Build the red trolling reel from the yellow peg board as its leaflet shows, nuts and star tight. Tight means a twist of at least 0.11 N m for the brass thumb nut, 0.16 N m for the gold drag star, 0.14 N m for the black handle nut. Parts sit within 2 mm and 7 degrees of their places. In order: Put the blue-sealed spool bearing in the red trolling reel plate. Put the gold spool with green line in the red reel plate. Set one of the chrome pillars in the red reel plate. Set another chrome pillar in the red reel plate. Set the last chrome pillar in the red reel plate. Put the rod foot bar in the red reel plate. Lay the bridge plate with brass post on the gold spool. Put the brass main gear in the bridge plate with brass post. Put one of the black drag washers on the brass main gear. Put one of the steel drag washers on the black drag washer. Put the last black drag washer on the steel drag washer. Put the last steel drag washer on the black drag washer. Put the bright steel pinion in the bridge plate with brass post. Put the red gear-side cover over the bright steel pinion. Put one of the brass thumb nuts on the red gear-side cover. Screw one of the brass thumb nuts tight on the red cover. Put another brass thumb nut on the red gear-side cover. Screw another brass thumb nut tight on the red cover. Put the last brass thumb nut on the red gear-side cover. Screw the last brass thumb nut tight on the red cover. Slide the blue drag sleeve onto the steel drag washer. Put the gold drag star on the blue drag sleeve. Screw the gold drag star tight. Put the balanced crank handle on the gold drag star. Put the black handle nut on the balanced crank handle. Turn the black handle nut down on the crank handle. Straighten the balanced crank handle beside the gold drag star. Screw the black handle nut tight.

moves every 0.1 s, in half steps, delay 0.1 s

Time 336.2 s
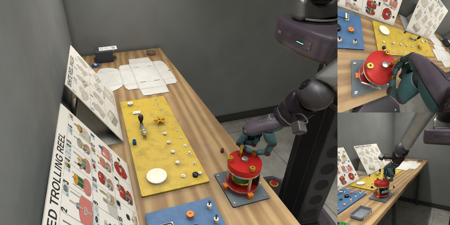C531 R557627398500600500408500539003t518533606i520558608m507544572r490540564l479539558e637506381

Rt502521487i504479484m500500497r500500497l501500498
Rt503523485i505477482m500500497r500500497l500500498
Rm500500497r500500497l500500498
Rm500500497l500500498
Rm500500497r500501497l500501498
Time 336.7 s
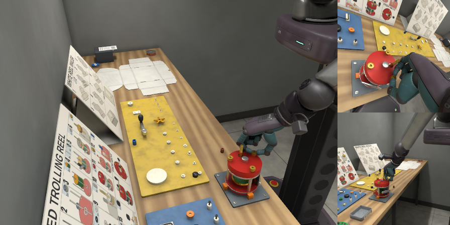C531 R557626398500600500408500539003t518533607i518558609m507544567r490540560l479540555e637505381

R499502503500502500500
R499502503500516500500m500501498l500501498
R499502503500530500500
R499502503500542500500m500501498r499501499l500501499
R500502504500546500500
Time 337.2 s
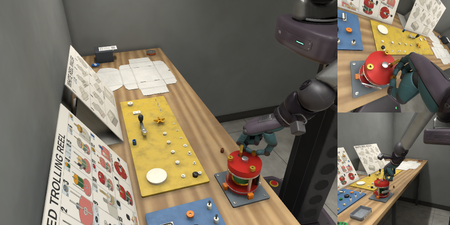C531 R557626398500600500411500545003t517534607i518558609m507545564r491541557l478541552e638506381

R500502504500548500500
R500502504500548500500r500502499
R500502504500548500500
R502502503500548500500
R502502503500548500500
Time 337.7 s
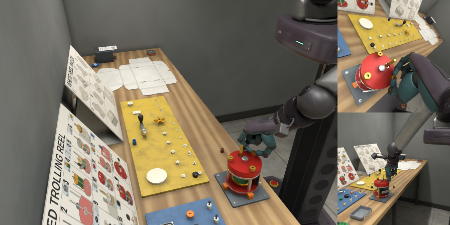C531 R557626398500600500429500571003t516534607i519558609m507545562r490543556l478542551e637508381

R502502503502548499500
R502502503500548500500
R503502505500548500500
R503502505500548500500
R503502505500548500500
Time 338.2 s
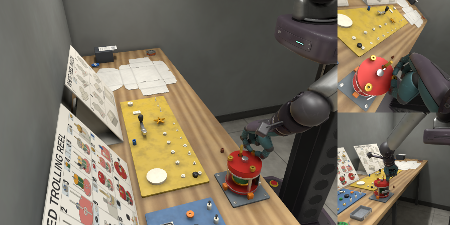C531 R557626398499600500456500590003t515534607i519558609m507545562r490543556l478542551e632510379

R503502505499550498500
R505502504499550498500
R505502504499550498500
R505502504500548500500t508523484i505477482
R504502502502548499500
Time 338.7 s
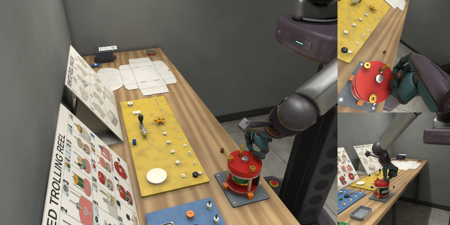C531 R557626398500600500488500599003t514534607i519558609m507545562r490543556l478542551e624511377

R504502502502548499500
R504502502500540500500
R504502502500530500500
R504502502500522500500
R504502502499518498500
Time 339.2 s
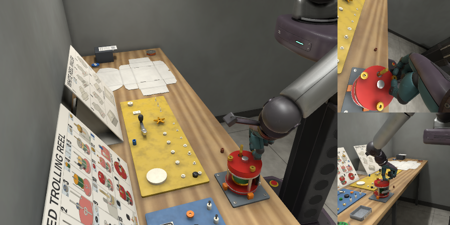C531 R557626398499600500517500599003t514534607i519558609m507545562r490543556l478542551e617512377

R505502501500518500500
R505502501500518500500
R505502501500518500500
R505502501500518500500
R505502501499518498500
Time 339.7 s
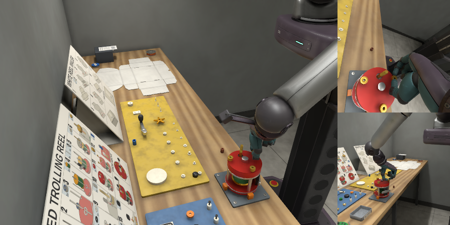C531 R557626398500600501528499596003t513534607i519558609m507545562r490543556l478542551e614512376

R505502501499518498500
R505502501500518500500
R505502501500516500500t511523484i505477483e493506500
R501498502500498500500
hold
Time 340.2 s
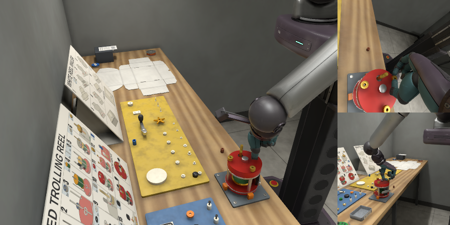C531 R557626398500600501539499592003t512534607i519558609m507545562r490543556l478542551e610512377

hold
hold
hold
Rt509519489i504482488
Rt503507497i501493497
Rt500499500i500501500
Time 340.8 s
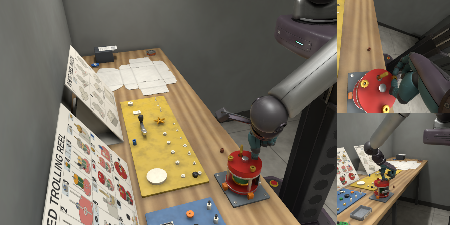C531 R557626398500600501535499594003t513534607i518558609m507545562r490543556l478542551e612512376

Rt500497500i500503500
Rt500494500i500506500
Rt501492500i499509499m500499505r500498504l500499501
R502500503t503497500i499505499m500498507r500499504l501498505
Ri499502499m500499508r500498507l500499504
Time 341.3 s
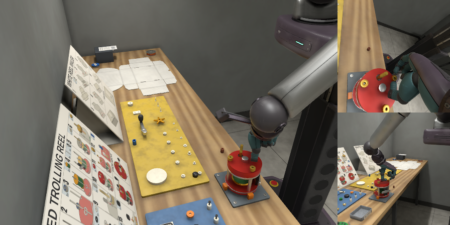C531 R557626398500600501536499593013t514527607i518566609m507544565r490542558l478541552e611512376

Ri500499499m500500506r500500504l500499503
Rm500500505r500500503l500500502
Rt501501500r500500502
Rr500500502l501500502
Rr500500502
Rl500500502
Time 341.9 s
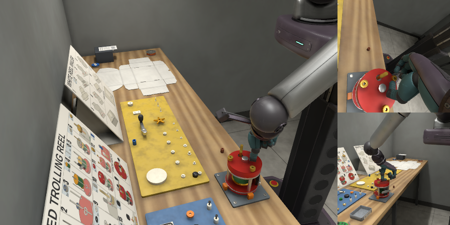C531 R557626398500600501536499593011t517528607i518566608m507543574r490541564l479540558e611512376

Rr500499501
R501492502r500499501
R501478502l501499501
R501466502
R501462502
R501470502
